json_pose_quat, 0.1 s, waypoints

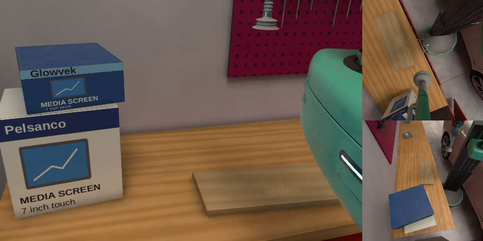R 157 -285 468, 0 0 -100, 0 100 0, 40. Camera 249 298 541, 7 -91 -40, -100 -9 3
{"arm": {"position": [0.157, -0.285, 0.468], "rotation": [0.000, 0.000, 1.000, 0.000], "gripper": 0.040}}

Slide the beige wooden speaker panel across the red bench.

{}
